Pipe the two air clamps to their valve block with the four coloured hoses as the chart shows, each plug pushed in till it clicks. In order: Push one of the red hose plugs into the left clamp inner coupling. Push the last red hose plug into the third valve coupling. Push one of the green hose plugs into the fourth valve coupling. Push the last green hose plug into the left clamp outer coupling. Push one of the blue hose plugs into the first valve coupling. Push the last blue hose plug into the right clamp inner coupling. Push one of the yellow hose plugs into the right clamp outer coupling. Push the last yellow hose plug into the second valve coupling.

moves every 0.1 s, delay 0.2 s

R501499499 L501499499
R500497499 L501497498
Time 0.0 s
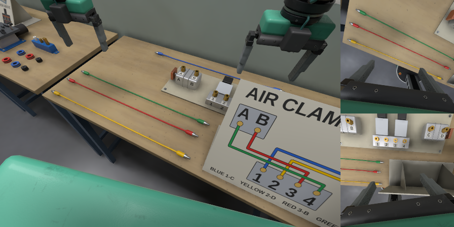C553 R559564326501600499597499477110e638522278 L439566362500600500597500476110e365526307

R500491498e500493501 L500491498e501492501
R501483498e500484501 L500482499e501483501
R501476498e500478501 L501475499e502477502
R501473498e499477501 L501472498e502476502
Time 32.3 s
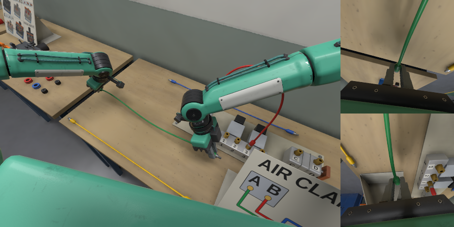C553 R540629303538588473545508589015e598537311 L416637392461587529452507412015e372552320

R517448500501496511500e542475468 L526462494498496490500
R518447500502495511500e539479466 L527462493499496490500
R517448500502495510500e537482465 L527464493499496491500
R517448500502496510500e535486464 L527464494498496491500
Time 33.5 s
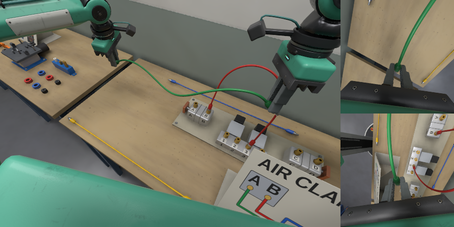C553 R561571307496599483519517597015e642518269 L451596384499599517474516405015e373540321

R534504511502496510500 L546503481498496488500
R534504511502496510500 L546503481498496488500
R533505511502496510500 L546504482498495488500e514503512
R530509510502495510500 L546505482498495488500e515503512
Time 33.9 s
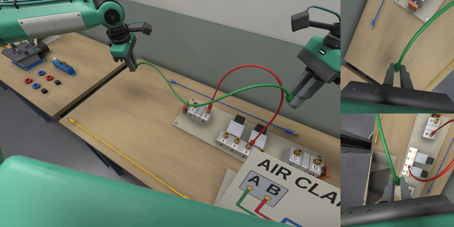C553 R575572312482597484511518598015e651527257 L470597377514598514484517403015e378540325

R525517508502495511500 L544507483498496488500e515507512
R518527506502495513500 L543510484498496487500e513510511
R511536504503494514500 L541512485498495487500
R505543501503494515500 L539515486498495488500
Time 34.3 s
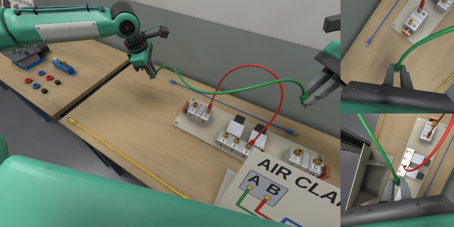C553 R587578316467593485501516599015e657537248 L489600369529595513493515401015e384542330

R502548500503494516500e505525490 L539517486499496488500
R501550500503493516500e503522494 L539516486499496488500
R502549500503493516500 L538516487498495488500
R502548500502494516500 L537516488498495487500e517519510
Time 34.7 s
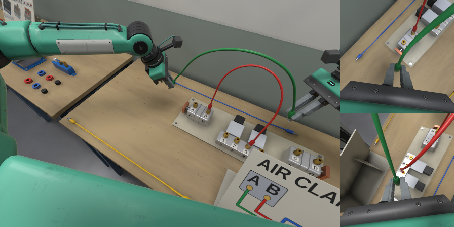C553 R590598317448584484488511599015e660548242 L507607363545589513503513401015e390548334

R500544497502494514500e500512503 L535516491498495486500e516519508
R497538492503495512500e499518501 L532516496498495486500
R494529487502496509500 L525515502498495486500
R492521484501498506500 L519512508498494485500
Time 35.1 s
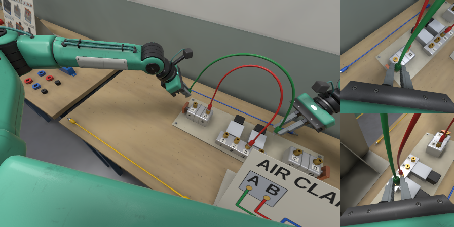C553 R590618316432571481477504597015e660556242 L523614359559579513512507401015e397556338

R492512485501499504500 L513509510499495487500
R494508487501499502500 L508507508499496490500
R496504492500499501500 L504504505500498494500
hold
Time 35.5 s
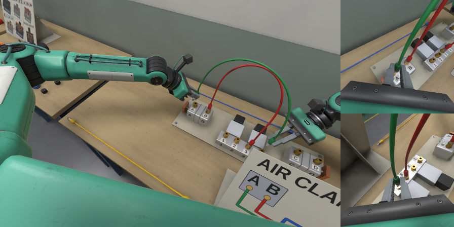C553 R588626310426565480474500596015e660561239 L531619362572567516520501402015e399566339

hold
R499499499
L499499499
hold
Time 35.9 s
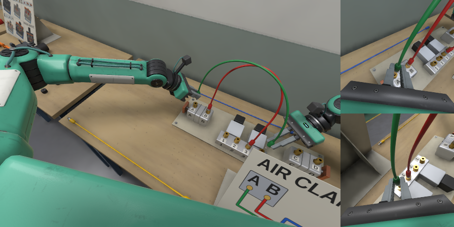C553 R587627309426564479473500596015e661562238 L532620363575564517522500402015e399569338

hold
R498499499 L498499500
hold
hold
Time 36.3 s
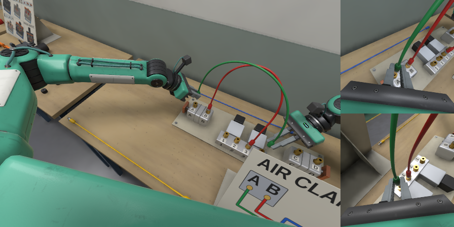C553 R587627309426564479473500596015e661562238 L532620363574565517522500402015e399569339

hold
R498506500 L499506499
R497512500 L499512499
R498513499 L499513499
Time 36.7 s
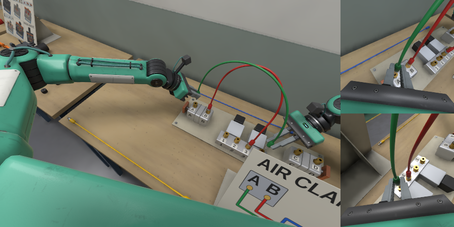C553 R587627309426564479473500596015e661562238 L532620364575565517522500402015e399569338

R499510499501500500500 L499510499
R499509499 L499509498
R499509499 L499509498e504502501
R499509499 L499509498
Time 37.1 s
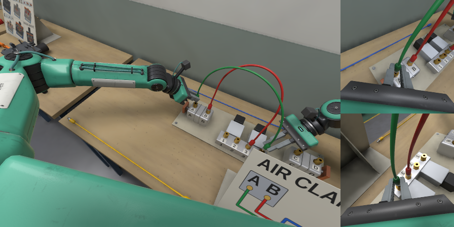C553 R586633309426564479473500596015e660564239 L532625364574565517522500402015e400572338

R499511499 L500511499
R499512500 L500513499
R498512500 L500512499499500500500
R498513500 L500514499
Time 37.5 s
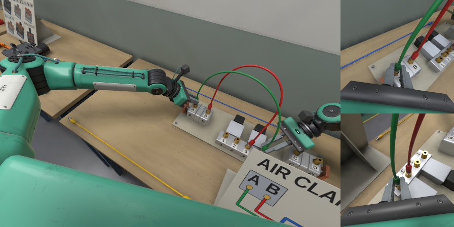C553 R587636310426564479473500596015e660566241 L532629364575564517522501402015e400573339

R498512500 L500515499
R498512499 L501512499
R498511499
R498508499 L501508499
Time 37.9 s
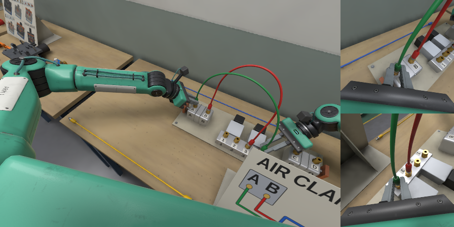C553 R587638311425563479473500596015e660567243 L532631365576563518522501402015e400575339

R498504499 L501504499
R498501499 L501501499
R498498499 L500498499
hold
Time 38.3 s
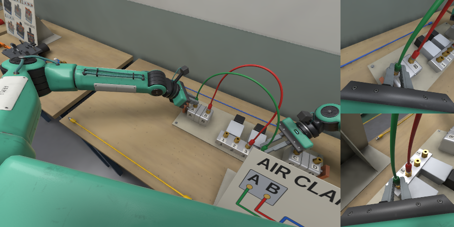C553 R587637310426563479473500596015e660567242 L532630364575564517522500402015e400574338

L500497499
hold
hold
hold
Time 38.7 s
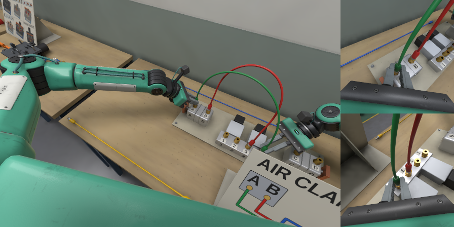C553 R586637309426564479473500596015e660566240 L531630364574565516522500402015e400574338

hold
hold
R498498499500500501510 L500498499500500499510
hold
R499499499500500500500
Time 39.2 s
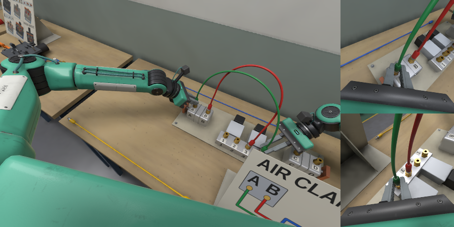C553 R586637309426564479473500596015e660566240 L531630363574565516522500402015e400574338

hold
R501499500 L498499499
R504496501500501498500 L494495498501500502500
R510491502500502496500e501493499 L488491496501501504500
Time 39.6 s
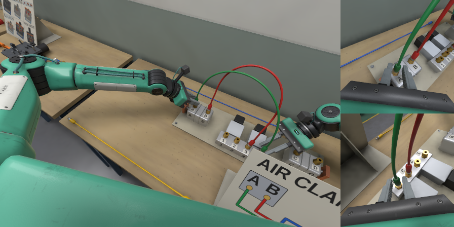C553 R586637309426564479473500596025e660566240 L532630364575564516522500402025e400574338

R517485504499502494500e502487498 L480485493501503506500
R523480507498504491500 L474482493502504509500
R525480510498505488500 L475481497502504511500
R522484511498505487500 L479484503502505513500
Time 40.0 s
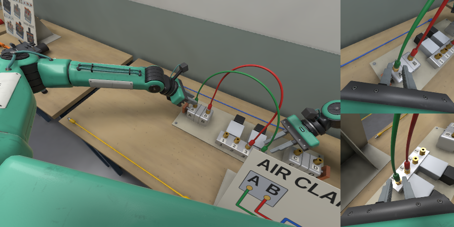C553 R591634310429568480475502597025e660563239 L527626362572568516520502402025e397569337

R517489512498506485500 L487490512502506516500e512474508
R513493513497507483503 L493496520502507517503e524476513
R511496514497507482500 L498499525503507518500
R510497513497507482500 L498500526503507519500
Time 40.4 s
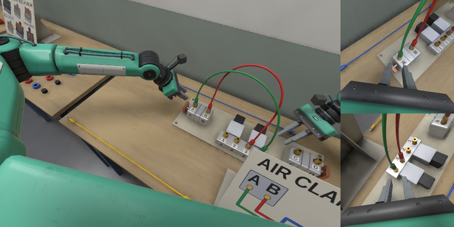C553 R601627316442579483484509598025e661558239 L519620364559580514512508401025e396559338

R509496513498508481500 L498499526503507519500
R509497513498508481500e494487521 L498501525504507518500
R509498513497508482500 L498501526504507518500
R509498514497507482503 L498501526503506518503
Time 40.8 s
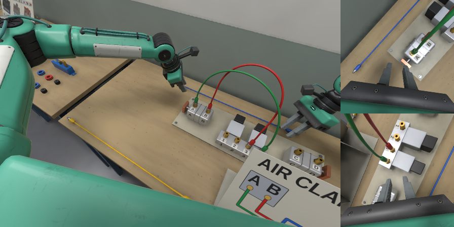C553 R605625321463592485498516599028e659554244 L518620375537592512498514401028e409550343

R509500513497507481500 L498503526503506519500
R509501513497508481503 L497504524504507519500
R509503512498508482500 L497506522504507518500
R509505511498507482500 L497507521504507518503e542497503
